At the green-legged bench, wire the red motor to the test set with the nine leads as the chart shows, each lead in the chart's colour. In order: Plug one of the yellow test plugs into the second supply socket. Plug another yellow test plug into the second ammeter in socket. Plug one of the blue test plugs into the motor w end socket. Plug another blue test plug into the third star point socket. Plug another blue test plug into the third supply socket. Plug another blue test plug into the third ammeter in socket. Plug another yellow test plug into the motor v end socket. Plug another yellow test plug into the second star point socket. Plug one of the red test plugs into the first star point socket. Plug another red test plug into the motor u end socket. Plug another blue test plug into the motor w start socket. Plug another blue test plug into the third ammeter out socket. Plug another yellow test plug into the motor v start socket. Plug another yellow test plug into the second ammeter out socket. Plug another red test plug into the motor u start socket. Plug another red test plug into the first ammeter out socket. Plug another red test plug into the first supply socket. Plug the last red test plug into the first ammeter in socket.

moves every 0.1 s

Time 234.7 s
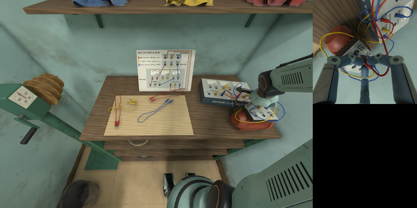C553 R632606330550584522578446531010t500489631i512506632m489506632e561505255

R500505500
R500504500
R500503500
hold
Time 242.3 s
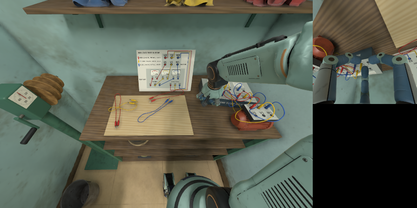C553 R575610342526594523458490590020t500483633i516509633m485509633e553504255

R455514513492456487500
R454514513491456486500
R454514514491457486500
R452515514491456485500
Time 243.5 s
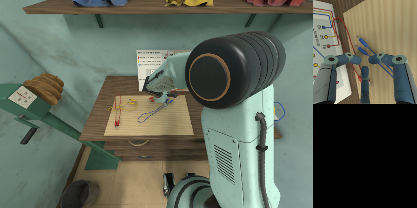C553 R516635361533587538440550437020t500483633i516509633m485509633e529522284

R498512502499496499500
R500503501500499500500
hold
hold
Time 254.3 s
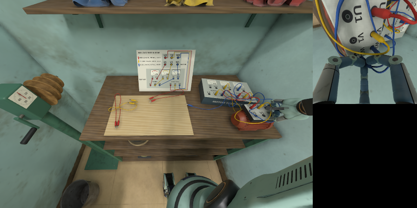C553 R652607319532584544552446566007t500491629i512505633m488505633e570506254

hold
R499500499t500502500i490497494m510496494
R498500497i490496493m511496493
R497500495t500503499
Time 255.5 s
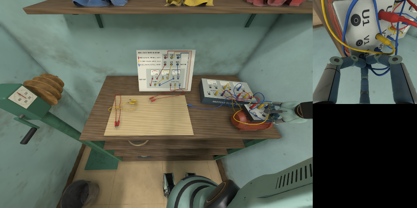C553 R651609317533584544551445566005t500494629i512504633m488506634e570505254

Ri484494489
hold
hold
R500500500500500500500
hold
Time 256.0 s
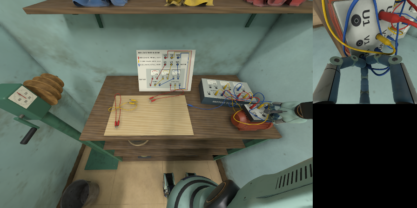C553 R651609317533584544551445566005t500494629i512504634m488506634e570505253

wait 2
Rt500504498
R500502500t500500499i489496492m511495492
R500503500t500493502i497501496m502500496
Rt500488504i503505499m496503499
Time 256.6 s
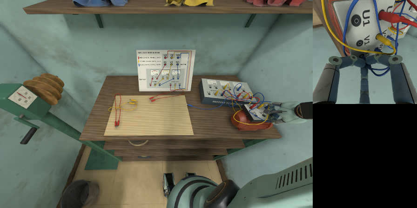C553 R651609317533583544552445566009t500490630i512505632m488506632e570505254

Rt500489504i504506500m495504500
Ri505505501m495504501
Rm497502500
Rt500499500i503502500m499501500
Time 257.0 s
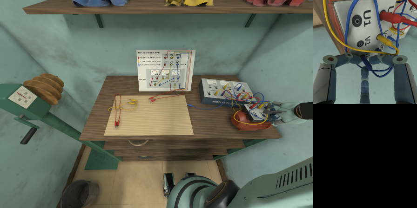C553 R651610317532584544552445566022t500482633i516510633m483510633e570506254

R500500501499500501500
R500498502497500503500m501500500
R501497503493500505500
R502497503489500508500i501500501
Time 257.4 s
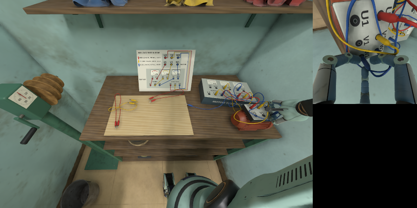C553 R651609318527588538554453570023t500481633i517511632m484510632e571506255

R502498503486500510500
R503499503484500511500i501499501
R503499503484500510500i500499501
R501500502491500506500
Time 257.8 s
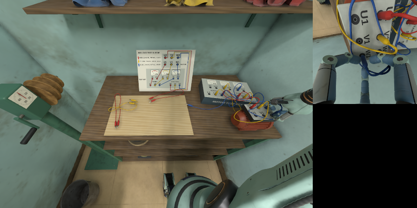C553 R652608318514598517559478577022t500481633i517510633m484510632e578510261

R500500501497500502500
hold
hold
Rt500505500i495497499m504497500
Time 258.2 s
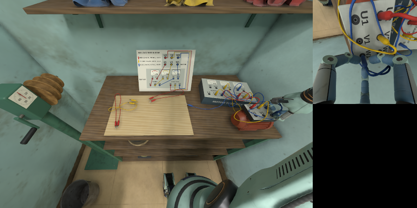C553 R652608318513598516560479578022t500481633i517509633m484510632e579510262

hold
Rt500505500i495497500m504497500
Rt500504500i496498500m504498500
Rt500502500i496498500m504498500
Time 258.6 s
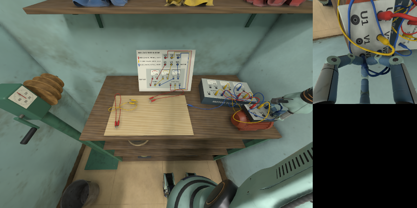C553 R651608318513598516560479578011t500487633i511506633m488507633e579510262

Rt500499500m500500499
Rt500506496i492496494m508495494
Rt500512492i486492488m515492488
Ri486492488m515491488
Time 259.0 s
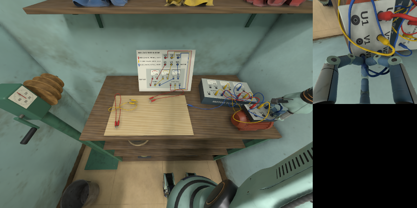C553 R651608318513598516560479578008t500487633i509505632m490506632e579510262

R501502501t500512492
R501504501t500513491i485491487m516491487
R501506501t500514490i483490485m518490485
R502508502t500515490i482490484m518489484
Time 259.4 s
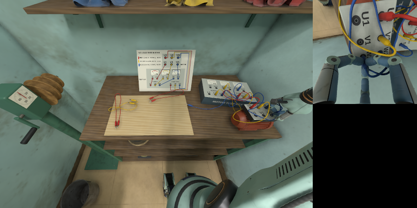C553 R652609318513598516560479578007t500488632i509505632m490506632e580510262

R502510502
R501512502
R501513502
R502511502
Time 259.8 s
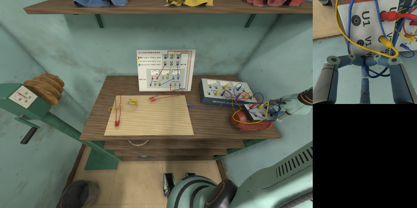C553 R652611318513598516560479578007t500488631i509506631m490507631e580511263

R502514502
R502516502
R502501502
hold
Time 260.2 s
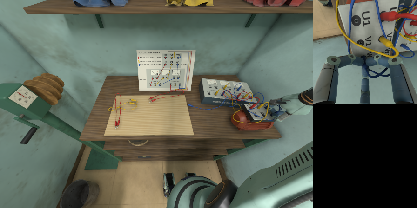C553 R652610318513598516560479578007t500488631i509506631m490507631e580511263

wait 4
Rt500514491i483490486m517489486
R501503502t500508494i490493491m511493491
Rt500500499i500499498m501498498
R501501502t500495501i506503501m495502501
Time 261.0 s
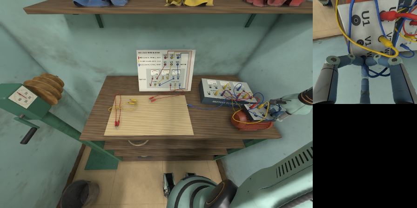C553 R652610318513598516560479578008t500487631i509505631m490506631e580511263

R499495499t500495501i507504501m495503501
R494488496501501500500t500495502i506504502m495503502
R485481493502504501500t500498501m498501501
R476478492504508503500i501501500
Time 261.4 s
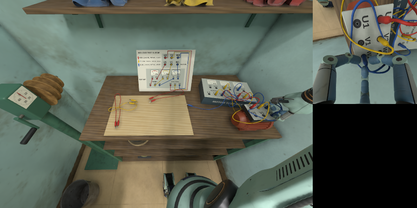C553 R648606316513598517562479576021t500482633i516509633m484509633e576509259

R461486495507513505500
R450497499509518507500t500501499i499499500
R446507503510522507500
R446516508510524508500
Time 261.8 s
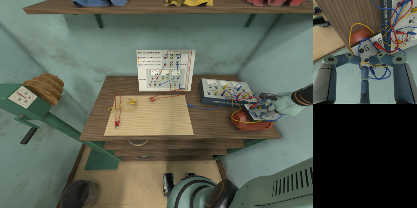C553 R628603316511596527581476554020t500482633i515509633m485509633e562504250

R447520512509525509500
R448521516508526509500
R451521520507527510500
R453521524506527513500
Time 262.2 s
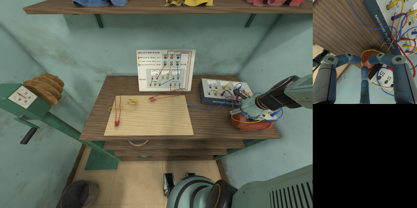C553 R606612323511593534598483514019t500482632i515509633m485509633e556502246

R456522530504527516500
R458522533502526519500
R461521536500524523500
R463522539499523526500
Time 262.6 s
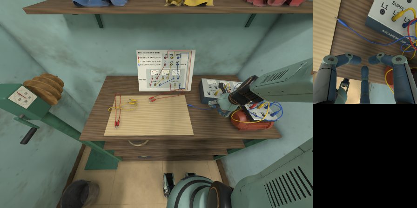C553 R587622337499594534596510474019t500482632i515509633m485509633e559505257

R466525539498520528500
R469527537497517528500
R474529533497514526500
R482529525498511521500
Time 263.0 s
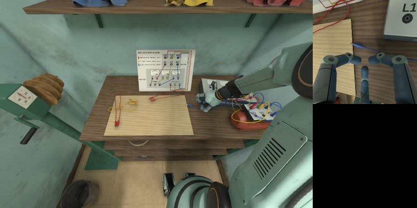C553 R572633352472590533575542448019t500483632i515509633m485509633e566514276

R489526516499507514500
R495520509500503507500
R498511504500501503500
hold
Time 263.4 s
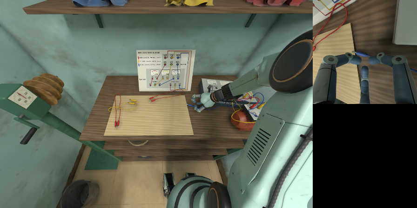C553 R568642357462586533565550442019t500483632i515509633m485509633e570520285

hold
R500501500
R499502501501499501500
R497503502501498501500
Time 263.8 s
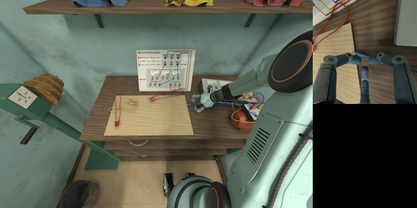C553 R568642357461586534565551444019t500483632i515509633m485509633e570521285

R497504503500497500500
R497504503500497500500
R496504503501497501500
R496504502501497501500
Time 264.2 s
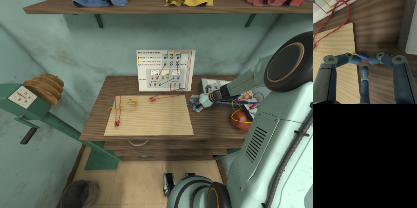C553 R566644358459585532567552447019t500483632i515509633m485509633e570522287

R497504502500497501500
R497503503500497500500
R497503503501498500500
R496504502501498501500
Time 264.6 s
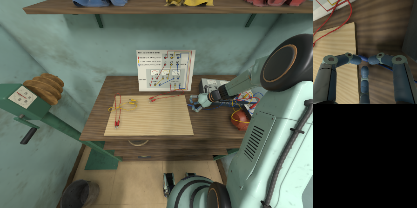C553 R565645359457585531568553450019t500483632i515509633m485509633e571524289

R496504502501497501500
R497504502
R498505501
R499505501
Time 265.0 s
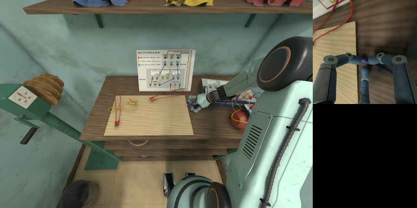C553 R564647360456584531569554452019t500483632i515509633m485509633e571526291

R499505501
R499506501
R500506500
R500505500
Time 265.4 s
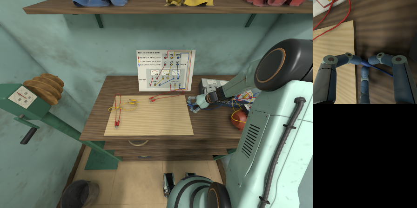C553 R563650360456584531569554452019t500482632i515509633m485509633e571527292

R500500500
Rt500500501
hold
hold
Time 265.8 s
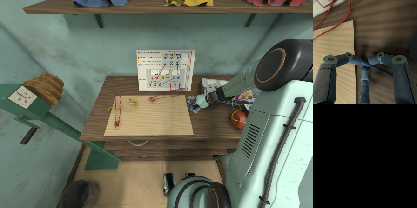C553 R563650360456584531569554452019t500483632i515509633m485509633e571527292

hold
R500500500
hold
R499500500500496500500
R499500501500491500500
R498500501500489500500
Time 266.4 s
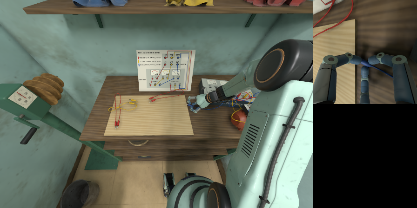C553 R563649360455584529571554455019t500482632i515509633m485509633e572528293

R498500501499489500500
R497500501499489500500
R497500501500489500500
R498502500500492500500
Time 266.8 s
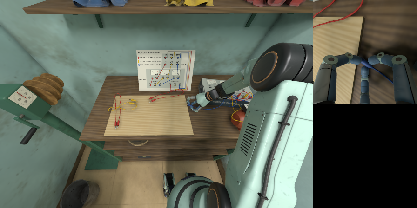C553 R562649360450585520579553469019t500483632i515509633m485509633e572530295

R500503500
R500503500t500500501
hold
hold
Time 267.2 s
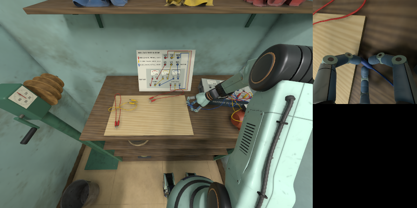C553 R562649360450584518579554471020t500482632i515509633m485509633e573531296

R500502500500500499500t500503501i497498500m503498500
R499501500t500504501i496498500m504498500
Ri496498500m505498500
R500502500t500504500i496498500m500500499
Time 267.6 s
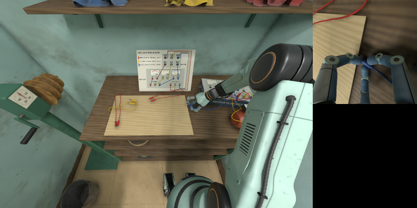C553 R562649360450585518580553472014t500485632i512507633m487508634e572530296

Rt500504500i496497500
Ri500500499
Rt500503501
Rt500503501
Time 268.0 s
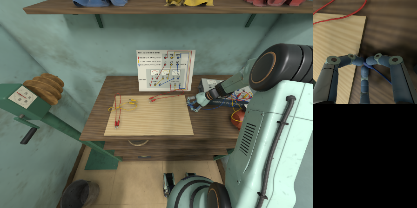C553 R562649360450585518580553472011t500489631i511506632m486508633e572530296

R500503500t500503501
Rt500503501
R500501500
R500497500t500502502
R499489500t500503501
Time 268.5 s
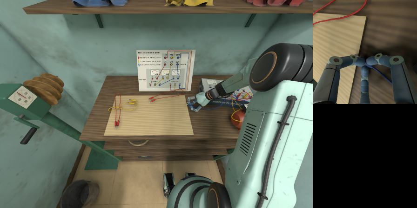C553 R562648360450585518580553472009t500492632i511506632m486508632e572530295

R499482500t500504500
R500479500t500501499i497498499m504498499
R501480500t500502500i496498500m504498500
R500487500m504498501
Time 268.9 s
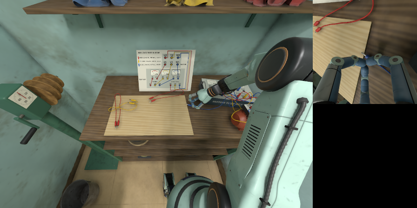C553 R562640360450585518580553471004t500495632i510505632m488506632e571526291

R500496500i496498501m504498501
Rt500501500i496497500m504498500
Ri495497500m505497500
R501500500500502500500t500492499i503501498m498501499
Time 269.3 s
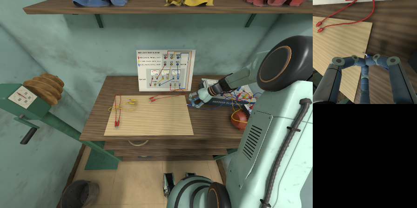C553 R562639360450585518580553471000t500495633i508505634m491505634e570525290

R506500496499511499500t500487500i508504498m493504499
R512501492499520499500
R514505491499524499500t500495500i505503500
R512509492499523498500
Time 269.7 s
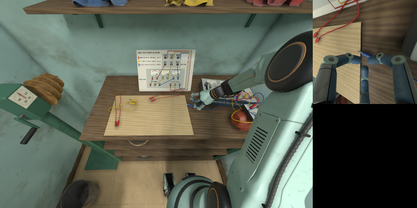C553 R566640358457586529571552452018t500482633i515508632m485508633e570522286

R508508495499515499500
hold
hold
hold
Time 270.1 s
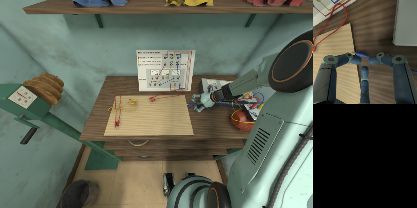C553 R568642357462586533564551442019t500483633i515508632m485509633e570521285

R500497499501500500500
R501494497502501501500
R502496495504503504500
R501500495506504506500
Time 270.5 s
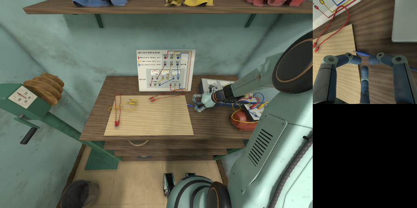C553 R569640356461585536563553443019t500483633i515508632m485509633e570519283

R501503498506503505500
R500505499504502503500
R499504500502501502500
hold
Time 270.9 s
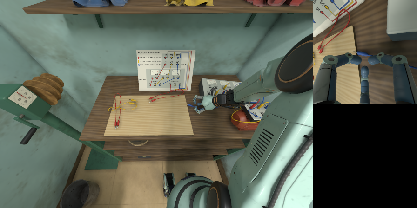C553 R569641355457579544556561444019t500483633i515508632m484509633e572520284

hold
hold
R500501501
R499503502
R497504503
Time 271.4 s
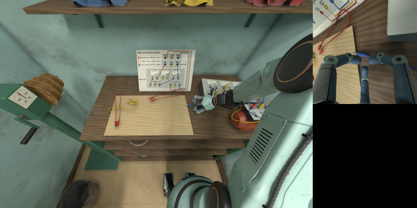C553 R568642356457579544556561444019t500483633i515508632m484509633e572521285

R497504503500500501500
R497504503
R497504503
R497504503
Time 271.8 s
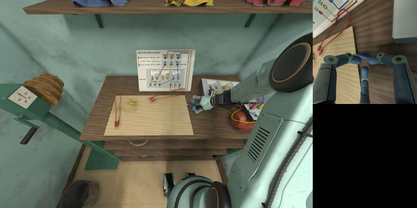C553 R567644357457579544556562444019t500483633i515508632m484509633e572522286

R497503503
R497503503501500501500
R497503503
R498504503
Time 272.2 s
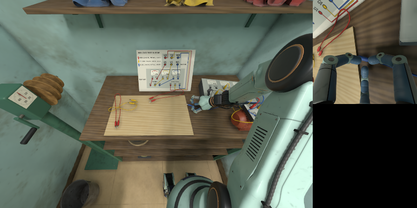C553 R566645359456578544555562445019t500483633i515508632m484509633e572523288

R498504503
R498505502
R498505501
R498505501
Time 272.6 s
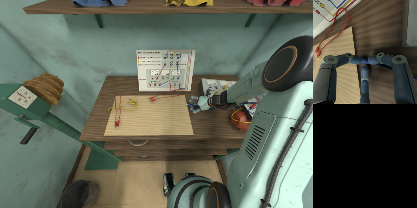C553 R565648360456578544555562445019t500483633i515508632m484509633e572525290

R499505501
R500505501
R500506500
R500506500
